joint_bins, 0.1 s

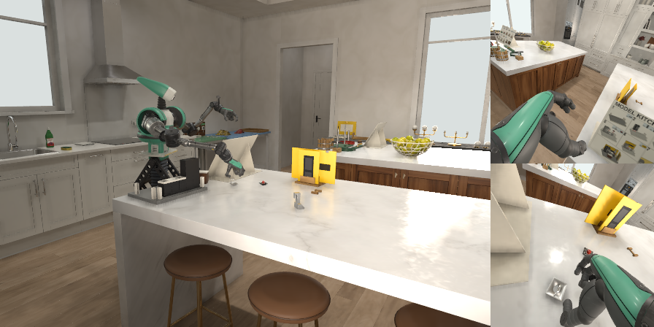R joints 67 42 -59 36 103 -64 -45, 614 -382 53, -11 18 -98, 87 49 -1, 33, tips 16 14 110, 16 80 111, 6 44 74, -10 40 66, -22 40 59. L joints 12 64 24 122 78 -73 67, 460 306 359, 32 -69 -65, -91 -42 0, 64, tips 15 -7 124, 24 -86 125, 6 -86 125, -10 -40 66, -22 -40 59. Torso joints 365. Base. Camera 979 -2348 519, -15 97 -19, 99 15 0

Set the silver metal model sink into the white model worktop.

124 127 129 127 128 131 126 89 128 128 128 128 128 128 128 128 128 128 128 128 128 128 128 128 128 128 128 128 128 128 170 128 128 128 128 128 128 128 128 128 128 128 128 128 128 128 128 128 128 128
